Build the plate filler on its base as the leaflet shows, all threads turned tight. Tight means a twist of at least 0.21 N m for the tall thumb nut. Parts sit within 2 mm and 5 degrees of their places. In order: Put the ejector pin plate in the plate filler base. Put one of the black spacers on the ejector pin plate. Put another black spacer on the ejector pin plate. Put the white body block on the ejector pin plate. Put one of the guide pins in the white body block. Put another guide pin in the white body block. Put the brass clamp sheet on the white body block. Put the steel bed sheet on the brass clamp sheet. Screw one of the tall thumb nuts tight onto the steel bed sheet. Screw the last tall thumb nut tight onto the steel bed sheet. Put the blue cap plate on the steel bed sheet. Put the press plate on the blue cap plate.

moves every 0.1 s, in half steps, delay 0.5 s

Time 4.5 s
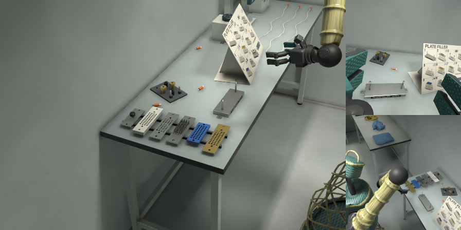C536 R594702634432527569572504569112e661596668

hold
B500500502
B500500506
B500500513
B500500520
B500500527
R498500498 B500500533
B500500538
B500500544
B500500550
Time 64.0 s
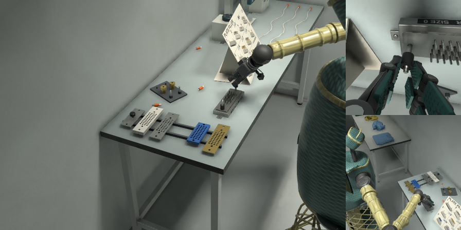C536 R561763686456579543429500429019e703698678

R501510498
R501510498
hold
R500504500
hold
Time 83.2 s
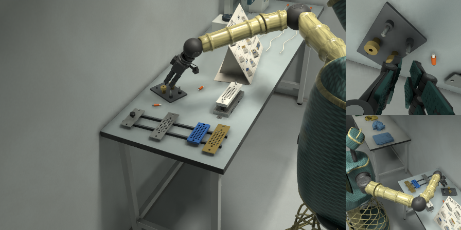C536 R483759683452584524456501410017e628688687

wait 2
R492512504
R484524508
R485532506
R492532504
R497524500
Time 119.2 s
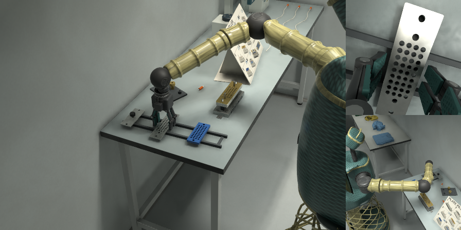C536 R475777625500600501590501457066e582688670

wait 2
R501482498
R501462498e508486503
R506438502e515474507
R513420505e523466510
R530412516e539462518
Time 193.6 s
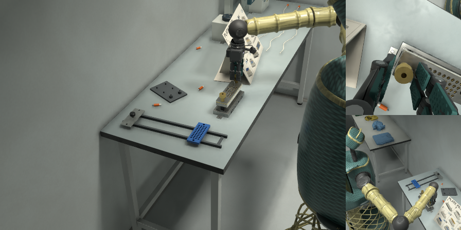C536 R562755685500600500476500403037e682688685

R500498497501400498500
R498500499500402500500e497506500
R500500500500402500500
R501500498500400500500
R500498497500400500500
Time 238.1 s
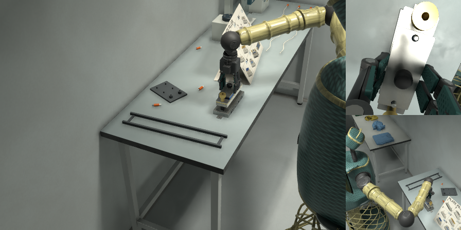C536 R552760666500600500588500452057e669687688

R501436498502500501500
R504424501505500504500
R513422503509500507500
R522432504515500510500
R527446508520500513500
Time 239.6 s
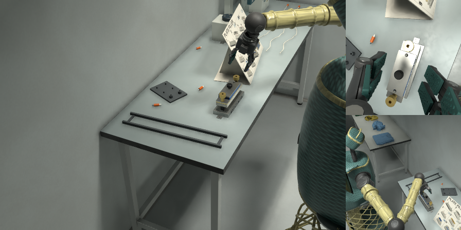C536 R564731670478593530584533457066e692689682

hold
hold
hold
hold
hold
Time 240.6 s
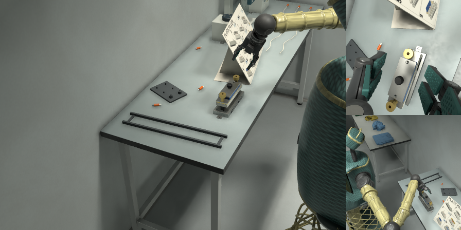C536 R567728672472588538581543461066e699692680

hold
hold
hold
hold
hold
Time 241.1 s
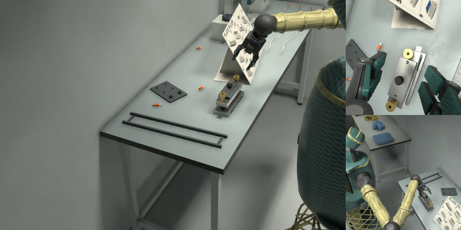C536 R567728672472588538581543461066e699692680

done
